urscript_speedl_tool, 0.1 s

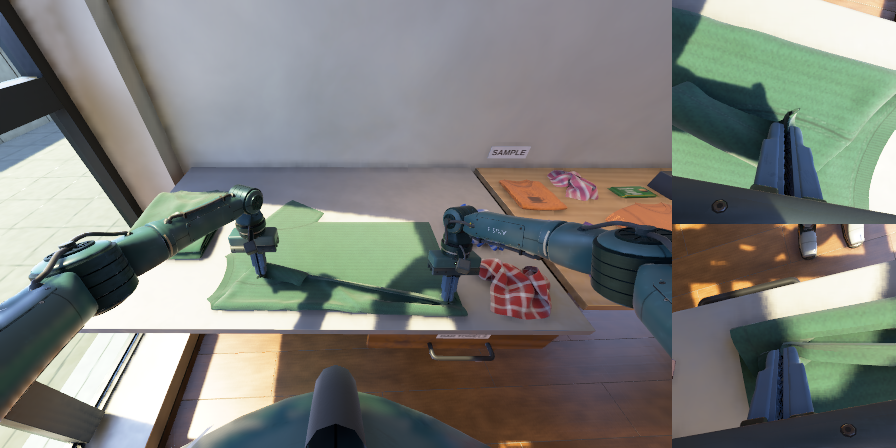R 290 580 378, 0 93 -36, -100 0 0, 2. L -203 549 441, 1 99 -16, -100 1 -2, 3. Base. Head 0 41. Camera 1421, 0 66 75, 100 0 0

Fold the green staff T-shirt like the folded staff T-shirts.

speedl(in_tool([0.046, 0.005, -0.015, 0.00, 0.17, 0.00]), a=5) # right
rq_move(255) # right
speedl(in_tool([0.106, 0.000, -0.106, 0.00, 0.32, 0.00]), a=5) # left
rq_move(255) # left
set_base([0.000, 0.000, 0.00])
set_head([0.00, 0.00])
